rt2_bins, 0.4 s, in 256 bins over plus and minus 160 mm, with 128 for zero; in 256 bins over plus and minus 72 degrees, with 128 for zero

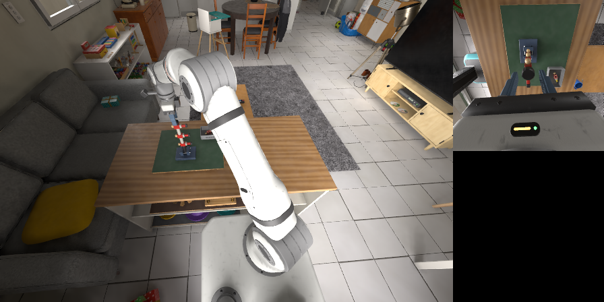R 610 336 1052, 0 1 -100, 100 6 0, 44. Base. Camera -2 143 1580, 60 -6 -80, -9 -100 0

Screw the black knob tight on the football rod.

0 110 118 172 128 128 128 115 128 128 128
